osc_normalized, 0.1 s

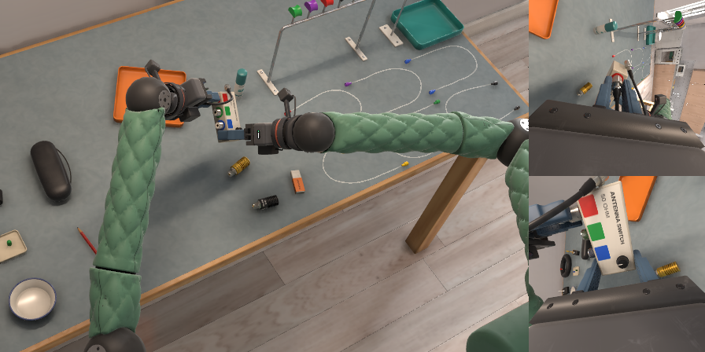R 859 -59 948, 69 45 -56, 7 -82 -57, 55. L 923 -36 1015, 7 -81 -58, -36 -56 75, 19. Camera 75 701 2396, 37 -43 -82, -58 -80 16

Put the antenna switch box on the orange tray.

[0.000, 0.000, 0.000, 0.000, 0.000, 0.000, 0.19, 0.000, 0.000, 0.000, 0.000, 0.000, 0.000, 0.42]
